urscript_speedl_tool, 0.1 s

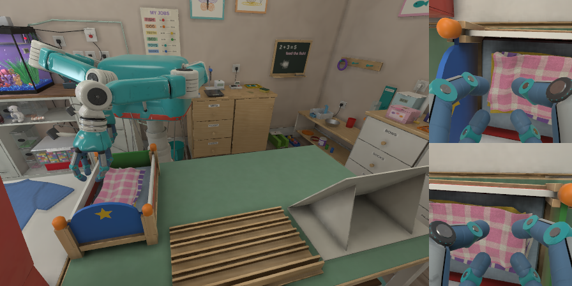R -380 350 578, -14 96 -24, 49 28 83, 32, tips 0 -23 123, 23 0 123, 0 22 123, -22 0 123. L -323 347 419, -14 96 -26, -86 1 52, 32, tips 0 23 123, 23 0 123, 0 -23 123, -23 0 124. Base. Camera 546, 1 50 87, 100 -3 0

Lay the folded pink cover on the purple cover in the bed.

speedl(in_tool([0.010, -0.007, -0.035, 0.00, 0.00, 0.00]), a=5) # right
rq_move(191) # right
set_thumb([0.000, 0.000, 0.000]) # right
set_index([0.000, 0.000, 0.000]) # right
set_middle([0.000, 0.000, 0.000]) # right
set_ring([0.000, 0.000, 0.000]) # right
speedl(in_tool([-0.004, -0.009, -0.036, 0.00, 0.00, 0.00]), a=5) # left
rq_move(188) # left
set_thumb([0.000, 0.000, 0.000]) # left
set_index([0.000, 0.000, 0.000]) # left
set_middle([0.000, 0.000, 0.000]) # left
set_ring([0.000, 0.000, 0.000]) # left
set_base([0.000, 0.000, 0.00])
